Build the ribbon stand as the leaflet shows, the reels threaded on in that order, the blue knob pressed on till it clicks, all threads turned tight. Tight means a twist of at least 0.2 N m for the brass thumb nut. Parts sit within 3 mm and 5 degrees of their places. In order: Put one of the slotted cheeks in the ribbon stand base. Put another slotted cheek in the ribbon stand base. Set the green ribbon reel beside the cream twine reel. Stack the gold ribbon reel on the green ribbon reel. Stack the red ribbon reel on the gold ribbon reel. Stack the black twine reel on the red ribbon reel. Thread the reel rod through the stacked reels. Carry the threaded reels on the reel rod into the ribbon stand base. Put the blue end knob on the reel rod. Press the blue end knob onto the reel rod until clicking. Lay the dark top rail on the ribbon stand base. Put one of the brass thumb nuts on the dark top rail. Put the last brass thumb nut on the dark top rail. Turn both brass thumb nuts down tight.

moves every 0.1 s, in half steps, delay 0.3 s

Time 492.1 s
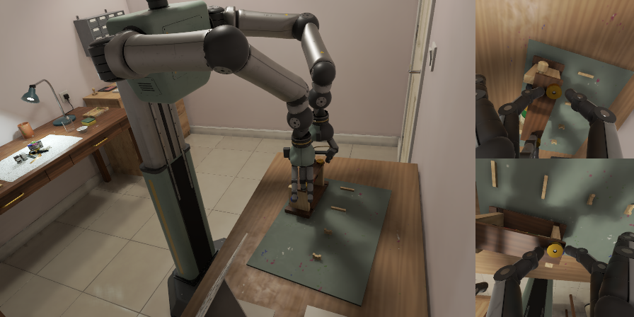C531 R528659460502600501499501400032t500473645i523600632m500524646r477602629e482539423 L550660493501600501600499491032t500526645i523398629m500476647r477397629e548558559

R497498499
hold
hold
hold
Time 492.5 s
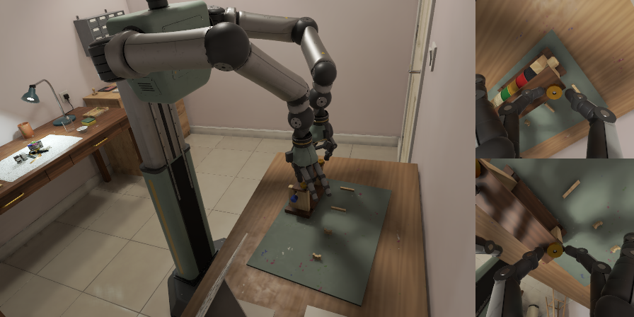C531 R528659460501600501537501407032t500473645i523602629m500524646r477602629e483538424 L550660494501600500596499529032t500526645i523398629m500476647r477397629e548561560

hold
L498498497
hold
hold
hold
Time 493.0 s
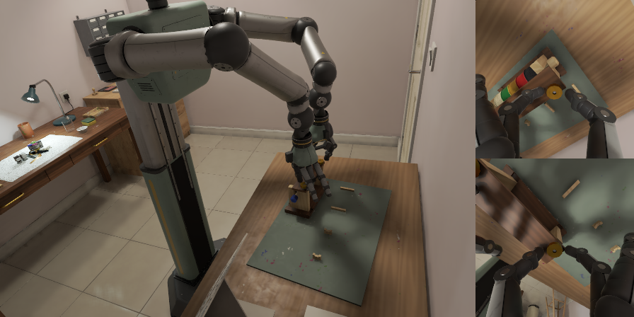C531 R528659460501600501536501407032t500473645i523602629m500524646r477602629e483538424 L550660493501600500596499529032t500526645i523398629m500476647r477397629e548561560

R497502499t500504500m500497501 L497500502t500497500m500503500
Rt500506500m500496501 L497500502502500499500t500496500m500505500
R497502499m500496500 Lm500505500
Rt500505500m500495500 L497500499t500496500m500505500
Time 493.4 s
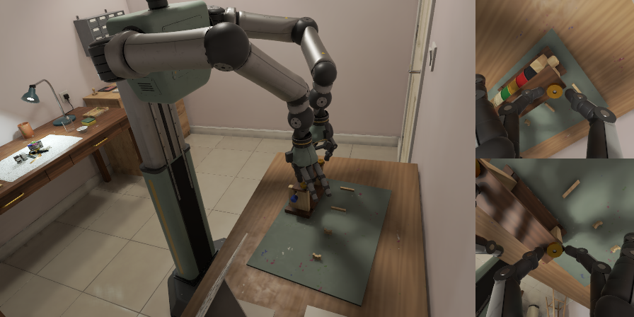C531 R528659460501600501536501407032t500473645i523602629m500524646r477602629e483538423 L550660493501600500596499529032t500526645i523398629m500476647r477397629e548561559

Rt500504499i500499501m500494498r500499501 Lt500496500m500504500
R497500499499506498500t500508497i500495505m500488496r500496504 L498500501500506500500t500499500m500504499
R497500499500546500500t500511496i500494505m500483493r500494505 L498500501500546500500t500494498i500503503m500511496r500502502
R496500500500588500500t500511496i500494505r500494505 L498500501500588500500t500490496i500505504m500518493r500506505
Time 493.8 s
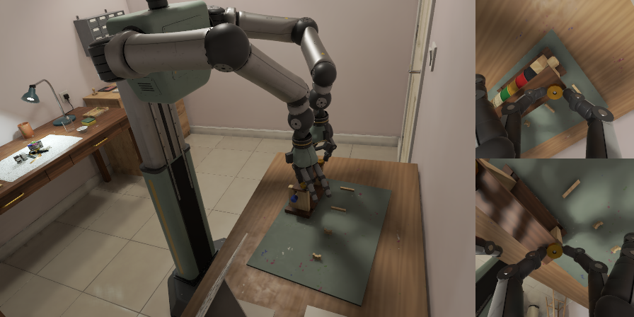C531 R528660460501600501536501407024t500478645i523602629m500520647r477602629e483538424 L550661493501600501596499529024t500522645i523398629m500480647r477397629e548561559

R496498500500606500500t500512496i500494505m500482493r500494505 L499500498500606500500t500489496i500506505m500519493r500508506e504476491
R497498499500610500500t500512496i500494505m500481493r500494505 L499498498500610500500t500488496i500506505m500519493r500507506
R497498499500608500500i500493505r500493505 L499498498500610500500i500506505r500506505
R496498500500608500500 L497498499500608500500i500507505r500507505
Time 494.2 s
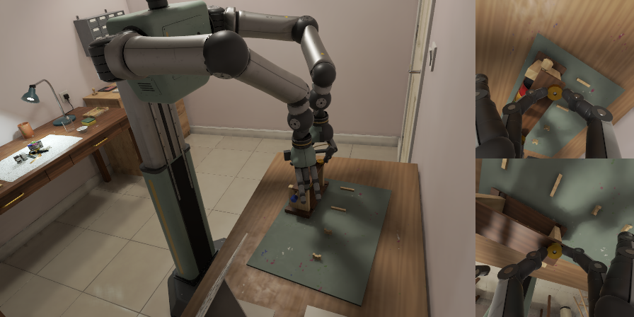C531 R528660460502600501493501400020t500480644i523597634m500518646r477597634e482541421 L550661493501600501599499485020t500520644i523401632m500482646r477401632e548559558

R497498502500610500500 L497498499500610500500t500490497i500507504e502472487
R497498502500610500500i500497502r500496503 L497498499500610500500i500507504
R497498502500610500500i500496502r500495503 L497498499500608500500i500507504r500504502
R498498501500608500500 L497498499500608500500t500489496i500507504r500504502
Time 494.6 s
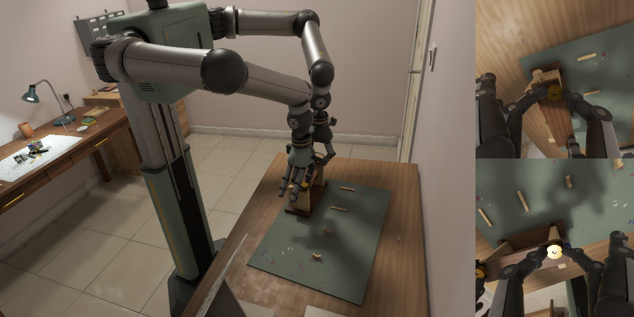C531 R528660460502600500422502438020t500480645i523589640m500518646r477589639e479549418 L550661493502600501556500417020t500520644i523408638m500482646r477409639e549554556

R498498501500608500500r500499500 L497498499500608500500i500507504r500504502e499472479
R498498501502610499500i500497502r500499500 L497498499500610500500i500507503r500505502
R498498501502610499500i500496502r500498501e497524502 L496498500500610500500
R498498501500610500500r500496502e500506504 L496498500500612500500r500505502
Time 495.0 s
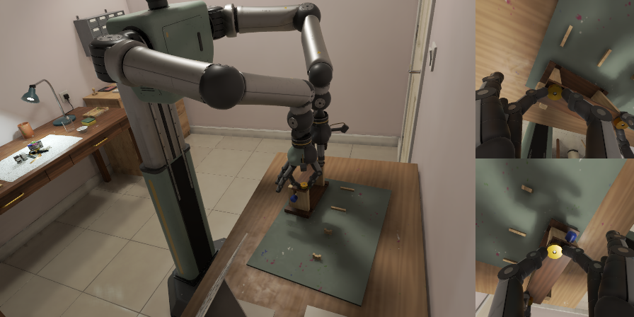C531 R528660460501600500401501515020t500480645i523585642m500518646r477584643e477556416 L550661493502600500477501403020t500520644i523416642m500483646r477415642e549548554

R499498503500610500500e508496509 L496498500501610502500
R499498503500602500500e503500505 L496498500501602502500
R498498501500564500500i500498501r500498501 L496498500500562500500
L496498500500522500500
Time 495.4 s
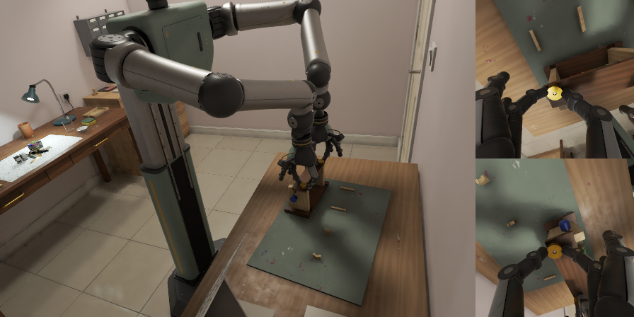C531 R528660460501600500445501583020t500480645i523581644m500518646r477582643e476561416 L550661492502600499412501452020t500520644i523422645m500482646r477420644e549542550

hold
hold
R498496501t500509497m500486495r500499500 L498496501t500492498m500514495r500501501
R497494502t500503499m500495499 Lt500497499m500505498r500501500
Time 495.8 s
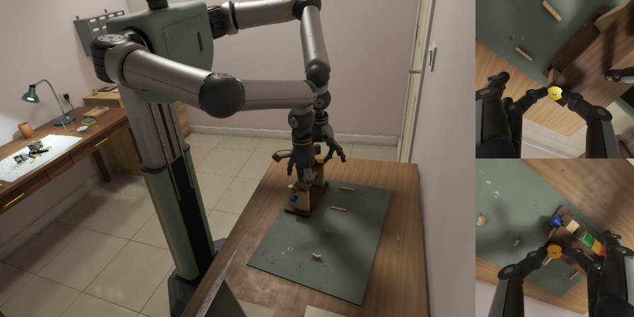C531 R528660460500600500480500598020t500480645i523580645m500518646r477580644e476561416 L550661492502600499401502489019t500520644i523422645m500482646r477421644e548538547

R497494502t500499500m500501500r500501500 L497494499t500501500m500499500r500500499
R497494502499494498500 L497494499497492499500r500499500
R497494502499458498500 L498494501497454499500t500501500
R497496502500418500500t500500499m500501500 L498496501500412500500m500499500
R498498501498400501500t500498500m500503500e512470509 L500498500500392500500t500503500i500497499m500497500r500498499
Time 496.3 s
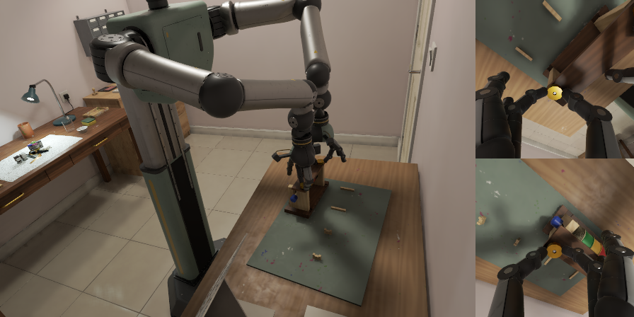C531 R528660460501600500480500598022t500479645i523579645m500519647r477580644e476561416 L550660492501600499401501488022t500521644i523422645m500481647r477422645e548538547

R497500499500398500500t500496500m500504500 L498500501500390500500t500504500m500496500
R497498499500398500500t500496500 L499500503500392500500t500503500
R497498499500398500500t500498500i500511493r500509494 L498498501500390500500t500502500i500488494r500489493
R497498499500398500500i500514492r500515491 L498498501500390500500i500484491r500486492
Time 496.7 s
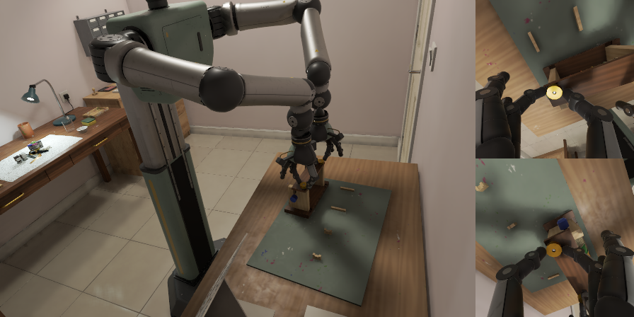C531 R528659460501600499428501569026t500477645i523579645m500521647r477581644e478555417 L550660492502600499428500431026t500522644i523421644m500478647r477420644e549544552

R496498498500398500500i500515491m500501500e512468512 L498498501500392500500t500501500i500485490r500487491
R497498499499398498500i500514490r500512491 L498498501500390500500i500490493r500489492
R497498499499406498500i500510492r500508493 L497498499500392500500i500493494e498520501
R497498499500440500500r500507494 L497498499500392500500i500494495r500492493
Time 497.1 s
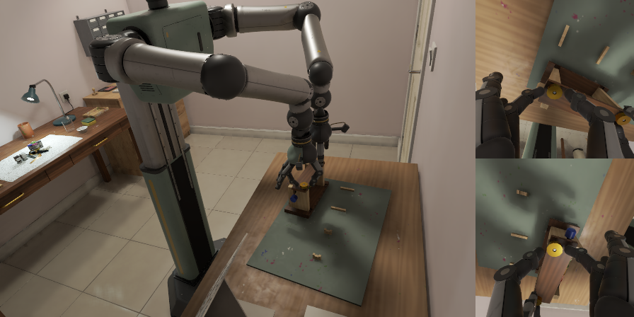C531 R528659460501600500400501509031t500474645i523587641m500523647r477588640e479551418 L550660493502600499492499400031t500525645i523411639m500476647r477411639e549548555

L496498500502392499500t500501500
Ri500502498 L497498502502392499500r500493494
R497498499500500500500 L497500499500390500500r500496496
L497500499500392500500
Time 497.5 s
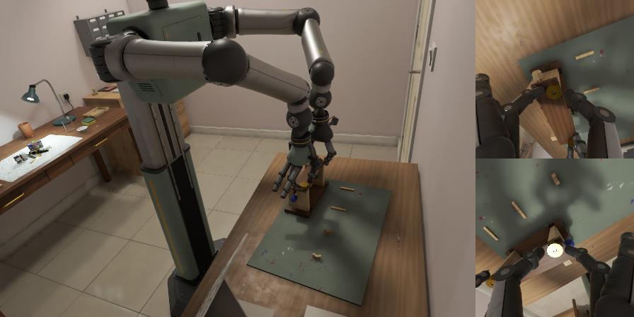C531 R528659460502600500415501448032t500474645i523601631m500524647r477600631e481545420 L550660493501600500568499427032t500525645i523400631m500475647r477403634e549553557

L498498501500398500500r500499499
L498498501500436500500
L496498500
hold
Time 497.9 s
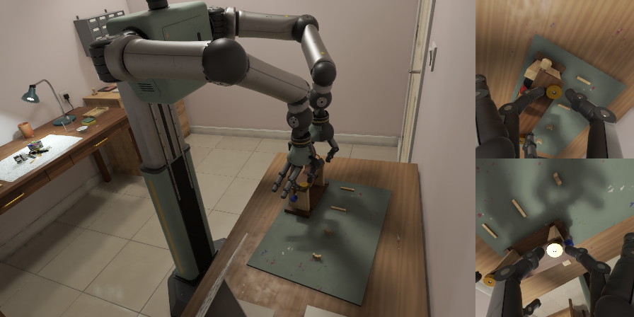C531 R528659460502600500416501446032t500474645i523602629m500524647r477602629e481545420 L550660493501600501600499500033t500526645i523398630m500475647r477398629e548559559

hold
R497502499t500502500m500498500 L497500499t500499500m500502500
Rt500505500m500495500 Lt500496500m500505500
R497502499m500495500 L497500499m500505500
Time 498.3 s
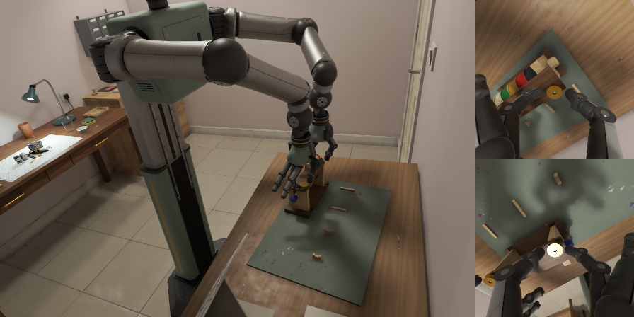C531 R528659460502600500416501446032t500474645i523602629m500524647r477602629e481545420 L550660493501600501596499528033t500526645i523398630m500475647r477397629e548561559

Rt500505500m500495500 L497500499t500496500m500505500
Rt500501499m500497499 Lt500496501m500504500
R496500500502506499500t500505498i500497503m500490497r500497502 L498500501500506500500t500496501m500501500
R496500500502536499500t500510496i500494505m500484493r500494505 L498500501500542500500t500497499i500501501m500508497r500502502e502486492
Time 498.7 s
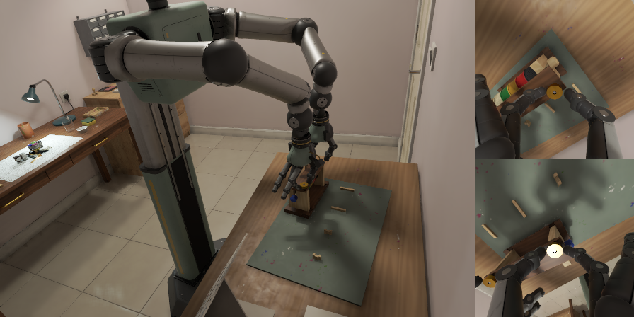C531 R528660460502600500415501447026t500477645i523602629m500521647r477602629e481545420 L550660493501600501596499528027t500524645i523398630m500479647r477397629e548561559

R497500499500568500500t500513496i500494505m500481493r500494505 L497500499500582500500t500492496i500505504m500515494r500505505
R498498501500584500500i500494505r500494505 L497498499499600498500t500490495i500506505m500520492r500506505
R498498501500586500500i500494505r500494505 L500498500499604498500t500490496i500506505m500518493r500507505
R497498502500586500500i500493505r500493505 L498498501500604500500t500488496i500506505m500518493r500506505
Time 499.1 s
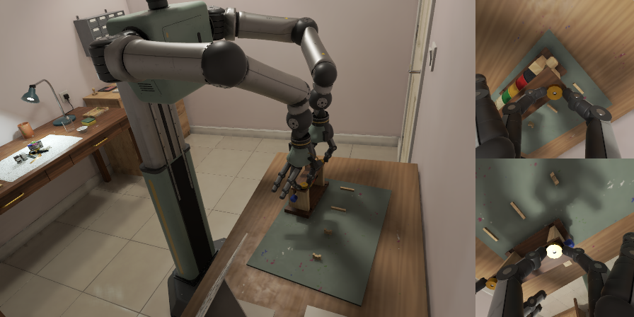C531 R528660460502600500410502457022t500479644i523600631m500518646r477600631e480546419 L550661493501600501599499515023t500521645i523398630m500480647r477397629e548560559

R497498502500586500500i500493505r500493504e496522498 L498496501500596500500i500506505m500518493r500507505e501474483
R497498499500586500500i500493504r500493504 L497498499500560500500i500507505r500507504
R496498500500580500500i500493504r500493504 Li500505503r500507504
R497498502500550500500r500493504 Lr500507504
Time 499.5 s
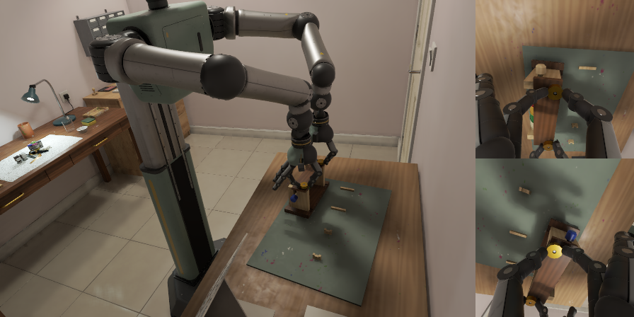C531 R528660460502600500402502520020t500479644i523593637m500518646r477593637e479552417 L550661493501600500581499441019t500520644i523404635m500483646r477405635e549556557

Ri500494503r500493504 L498496501499500498500i500503502r500507504
Li500505503r500507504
R497498499500500500500 Lr500506503
Ri500496502r500498501 Li500503501r500505502
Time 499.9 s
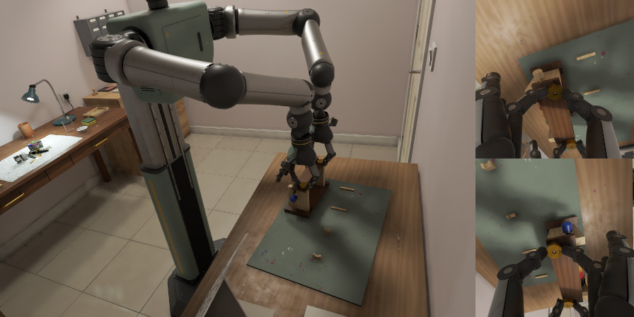C531 R528660460501600499425501567021t500479645i523585642m500518646r477584642e477556416 L550661493501600500563499422019t500520644i523411640m500483646r477413640e549553556

Li500502501
Li500502501
Li500504502
hold
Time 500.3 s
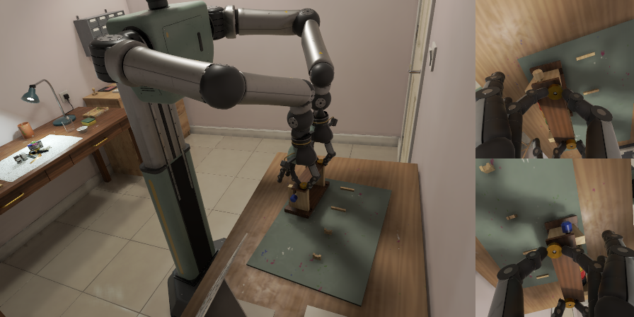C531 R528660460501600499426501567021t500479645i523579645m500518646r477579645e477556416 L550661493502600500563499422019t500520644i523416643m500483646r477422645e549553556

hold
R498496501t500506498m500491497 L498494501t500494498i500499500m500509497
Rt500499500m500499500 L500492500503500501500t500499500i500498499m500501500
R498494501m500501500 L500492500t500501500m500499500
R497494499499496498500t500499500 L500492500500494500500
R496494500499464498500m500500499 L498494501499458498500t500501499m500500499
R496496500500430500500t500499500m500500499 L497496502499418498500t500502500m500500499
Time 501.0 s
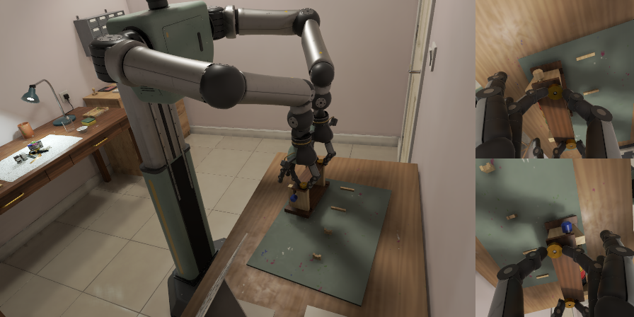C531 R528660460501600499426501567022t500479645i523578645m500519647r477579645e478556417 L550661493501600501563500422021t500521645i523419644m500482646r477422645e549553556

R496498500500414500500t500496500m500503500 L496500500500402500500t500504500m500497500
R497500499500412500500e511472510 L497500499500398500500t500503500m500496500
R498500501500412500500t500498500i500507496m500504500r500507496 L497500499500398500500t500502500m500497500
R498498501500410500500t500499500i500514492r500514492 L497500502500404500500t500501500i500492495m500498500r500490495
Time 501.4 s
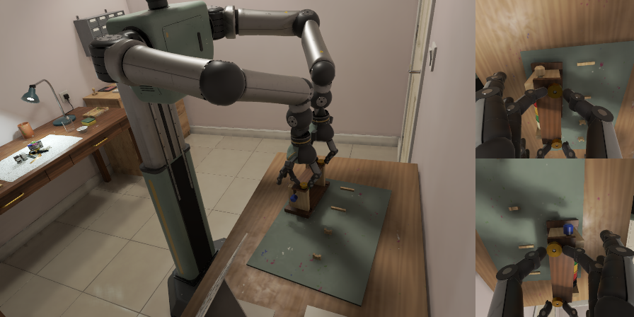C531 R528659460502600499411502545024t500477645i523578645m500520646r477579645e478554416 L551660493502600500584499445023t500522644i523418644m500481646r477422645e549555557

R497498499500412500500i500516491m500502500r500515491 L497500502500440500500t500501500i500487492m500498500r500486492
R497498499500418500500i500515490r500513491 Li500487491r500483490
R497498499500448500500i500511491r500511491 Li500487491r500485490
Ri500505496r500508493 Li500491493r500488492
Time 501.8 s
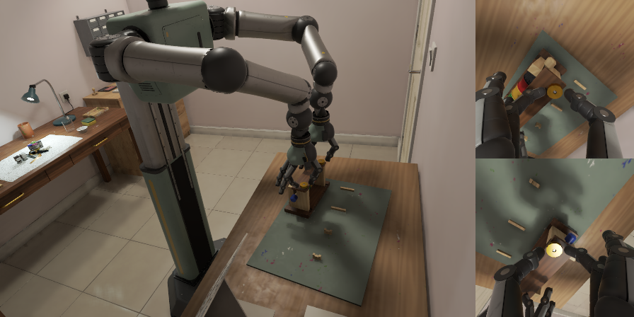C531 R528659460502600500402502480031t500474645i523584642m500524646r477584642e480548418 L550660493501600501598499517029t500525644i523417643m500477646r477421644e548560559

Ri500506495r500506495 Li500494495
Rr500503498 Li500498498r500496497
Rt500502500i500504496m500499500r500502499 Lt500499500i500498498m500501500r500498498
R499500498t500505500m500496500 L497500499t500496500m500504500
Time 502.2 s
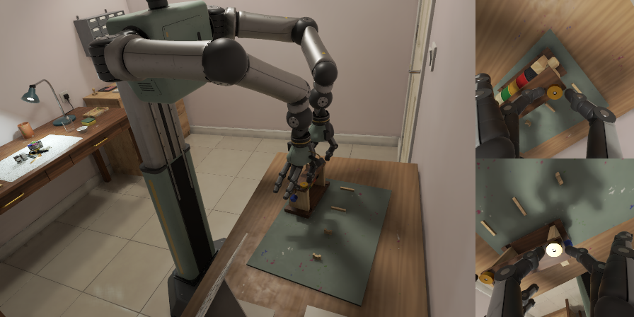C531 R528659460502600500418501443032t500474645i523597634m500524646r477599632e481545420 L550660493501600501596499526032t500525644i523400632m500476646r477402633e548561559

R499502498t500509500m500492500 L500502500t500492500m500508500
R498502501t500505500m500490500 Lt500491500m500510500
R498502501t500501500m500496500 L497500499t500495499i500498498m500508498r500498498
R497502499t500505498m500493497 L497500499t500488495i500501500m500521491r500501500
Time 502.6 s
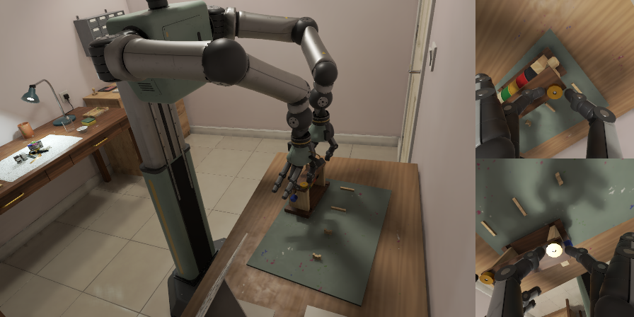C531 R528659460502600500417501444030t500476645i523600631m500523646r477603629e481545420 L550660493501600501597499526030t500525644i523401632m500477646r477399630e548561559

Rt500515494i500501499m500480491r500497503 L497502499t500479490i500503503m500533482r500503503
R497504499t500523489i500498502m500468483r500494505 L498502501t500478489i500505504m500534481r500505504
Rt500525488i500495504m500466481r500492506 L497502499t500476489i500505503m500535481r500505504
Rt500524489i500494504m500466482r500494505 Li500505504r500505504
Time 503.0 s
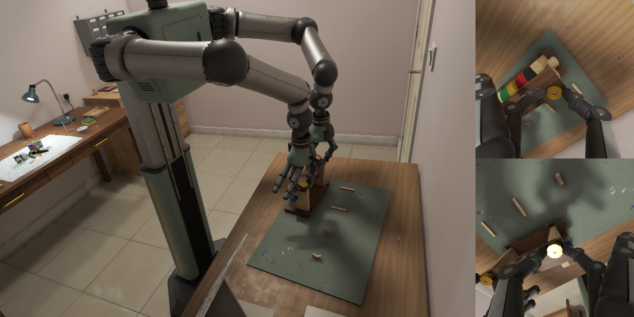C531 R528660460502600500417501444022t500479645i523599633m500519647r477603629e481545420 L551661493501600501597499526022t500521645i523402633m500481646r477401633e548561559

R496502500500504500500i500495504r500494505 L499500498500506500500i500505503r500505503
R496502500502530499500i500495503r500493505 L499500498500540500500i500507504
R496502500502560499500i500494504r500494504 L499500498499578498500i500505503m500535482r500503502e503482486
R496500500500572500500 L496500498499596498500i500505503r500505503
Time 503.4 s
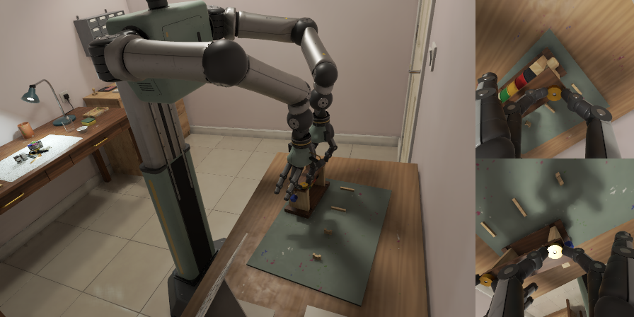C531 R528660460502600500417501444019t500481644i523592638m500518645r477596635e481545420 L551661493501600501597499525019t500519644i523409638m500482645r477408638e548561559

R496500498500570500500i500495503r500496502 L497500499502592499500i500505503r500506503
R497500499500546500500r500495503 L498500501502558499500i500504502r500503502
R497500499500518500500 L498500501500520500500m500534482r500503501
Ri500498501r500495502 Lr500503501
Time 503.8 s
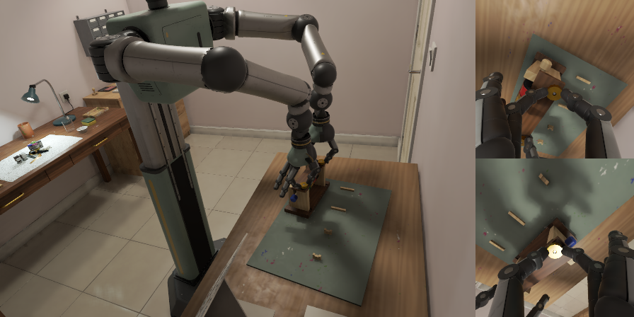C531 R528660460502600500403502477018t500481644i523587641m500518645r477589640e480549418 L551661493501600500598499478018t500518644i523414642m500482645r477412640e549558558

Li500502501r500502501
L498500501500506500500r500503501
R497500499500492500500i500498501r500496502 L498500501500532500500r500504502
R497500499500484500500 L497500502499552498500
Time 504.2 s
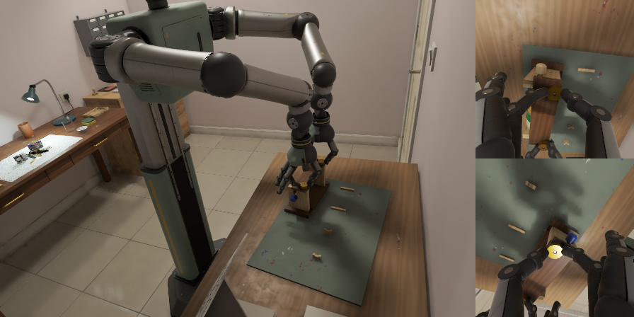C531 R528660460502600500400502496018t500481644i523584643m500518645r477583643e479551418 L551661493501600500589499454018t500518644i523419644m500482645r477418643e549556557

R497500499500490500500 L497500502499540498500
hold
hold
L497500499500502500500
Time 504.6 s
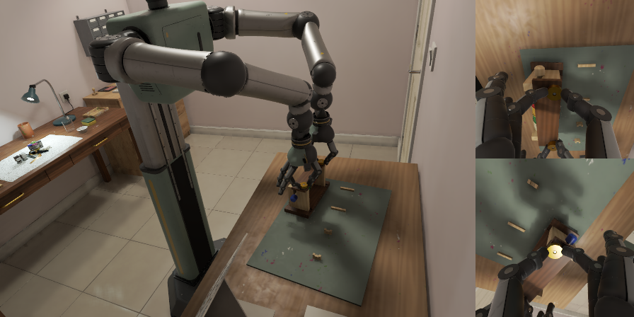C531 R528660460502600500401502490018t500481644i523582644m500518645r477579644e479550418 L551661493502600500578499438018t500519644i523420645m500482645r477421645e549555557

hold
hold
R496500500500520500500 L496500500500492500500
R496500500500536500500e501510502 L496500500500484500500
R497500499500526500500 L497500499502488499500
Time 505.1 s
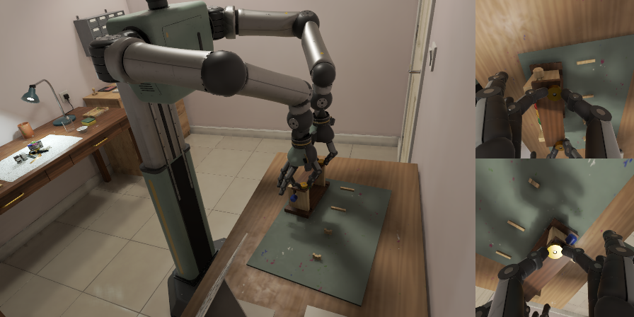C531 R528660460502600500401502488018t500482644i523582644m500518645r477578645e479550418 L551661493502600500574499432018t500519644i523420645m500482645r477422645e549555557

hold
hold
Rt500518493i500499500m500473488 L497500502t500483493m500526488
Rt500506498m500490497 Lt500494498m500510497
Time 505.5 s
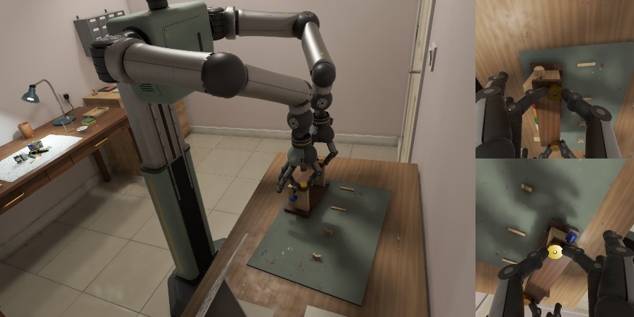C531 R528660460501600500400501505018t500481644i523582644m500518645r477578645e479551418 L551661493502600500579499439018t500518644i523420645m500482645r477422645e549556557

Rt500499500i500501500m500500501 Lt500501500m500500501
Ri500501500m500501500 Lm500499500
hold
Rt500500499m500501500 L497500499t500500499m500499500
Rt500498500m500503500 Lt500502500m500497500
Rt500493500i500507496m500508501r500508496 Lt500507500i500493496m500492500r500492496
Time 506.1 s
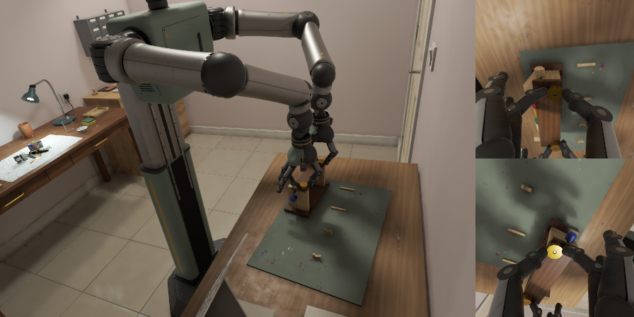C531 R528660460501600500400501505022t500479644i523583644m500519646r477578645e479551418 L551661493502600500579499438022t500521644i523420645m500481646r477422645e549556557

Rt500487500i500513491m500514501r500514492 Lt500513501i500487492m500486501r500486492
Rt500487500i500514490m500518501r500516491 L498498501t500513501i500486492m500483501r500481488
Rt500492501i500513490m500518501r500515490 Lt500509501i500487491m500484501r500485489
Ri500510493m500515501r500512491 Lt500504500i500489492m500487500r500489491
Rr500506495 Li500492493r500493494
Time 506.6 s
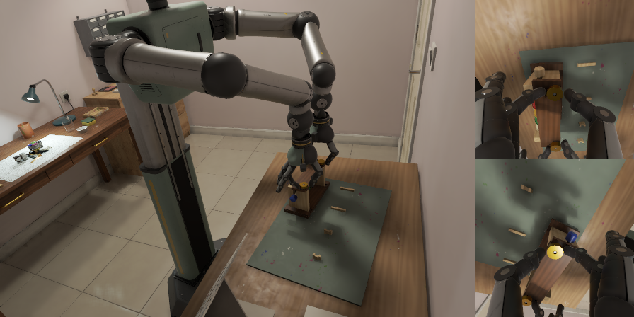C531 R528660460501600500400501506036t500471644i523590639m500525645r477587641e479551418 L551661493502600501579499438037t500528644i523412640m500474646r477413641e549556557

R496498500i500503497 L497498499m500495500r500496498
R496496500499500498500i500502499m500505501r500504496 L497494499m500502501r500497498
R497482499m500502501 L497478499m500507501
R496462498m500499501r500503497 L499462503i500499499e504474502
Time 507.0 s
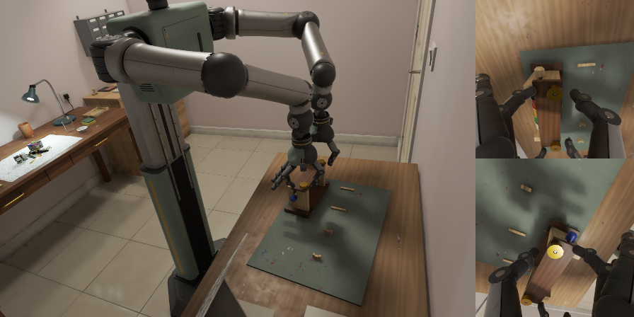C531 R528660460501600500400501506053t500466645i523601631m500537646r477599633e479551418 L551661493502600501579499438056t500534645i523400632m500460646r477400631e549556557

R486444492m500493500 L503446512m500506500
R476432484m500492500 L507434526m500503500
R465428472 L511428542e507450543
R456428466r500504496e462452453 L515428552e505438551
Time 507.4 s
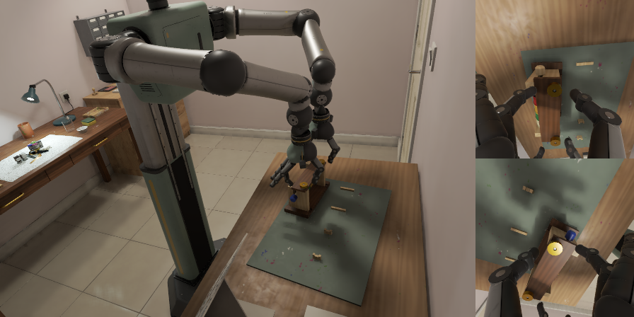C531 R528656460502600499400502506058t500466645i523603629m500541647r477599632e479549417 L551657493502600500579499438052t500534645i523398629m500464647r477398629e549553558

R452432463e459452455 L516432553e499440549
R457440467 L514438547e495442543
R466456474 L511454538e494456529
R478468483e479468485 L508468525
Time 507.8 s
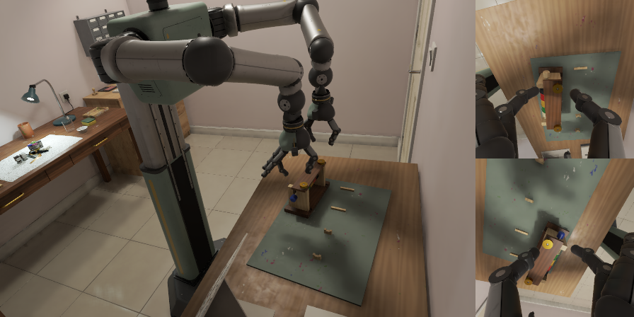C531 R520639453502600499400502506050t500466645i523602629m500534647r477600632e470536405 L554640503502600500579498439050t500534645i523398629m500467647r477398629e550538571

R488484491 L504484514
hold
R498498501
hold
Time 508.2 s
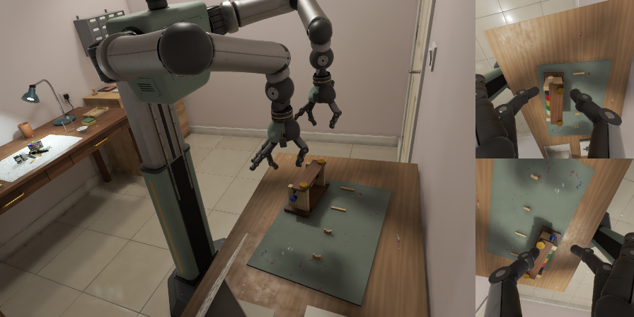C531 R514631448502600499400502506050t500466645i523602629m500534647r477600632e465531401 L556632509502600500579498439050t500534645i523398629m500467647r477398629e549532576

hold
hold
L496500500
hold
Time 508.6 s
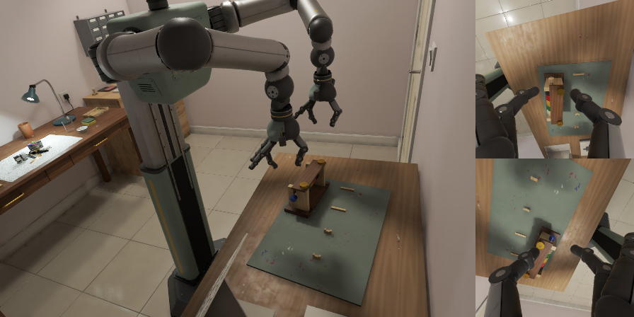C531 R514631448502600499400502506050t500466645i523602629m500534647r477600632e465530401 L556631510501600500579499438050t500534645i523398629m500467647r477398629e549532577

hold
hold
hold
hold
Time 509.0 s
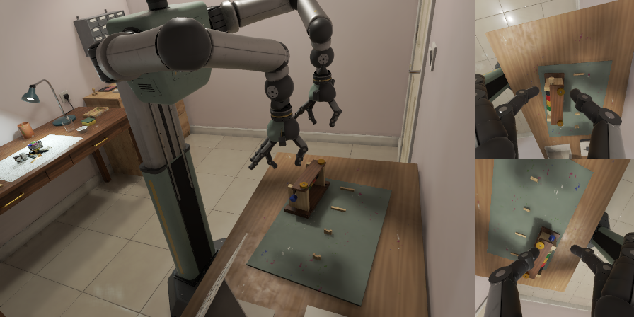C531 R514631448502600499400502506050t500466645i523602629m500534647r477600632e465530401 L556631510501600500579499438050t500534645i523398629m500467647r477398629e549532577

hold
hold
hold
hold
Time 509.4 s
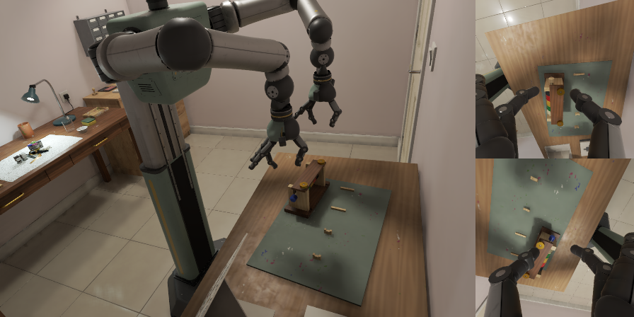C531 R514631448502600499400502506050t500466645i523602629m500534647r477600632e465530401 L556631510501600500579499438050t500534645i523398629m500467647r477398629e549532577

hold
hold
hold
hold
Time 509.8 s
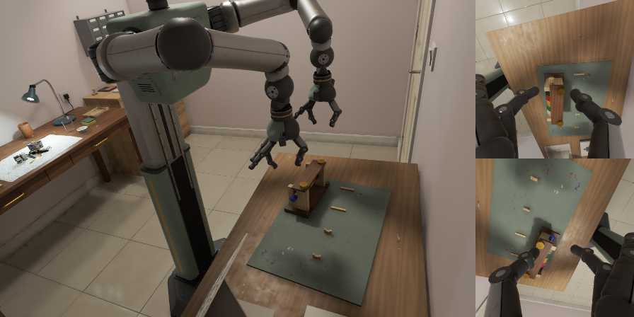C531 R514631448502600499400502506050t500466645i523602629m500534647r477600632e465530401 L556631510501600500579499438050t500534645i523398629m500467647r477398629e549532577

done
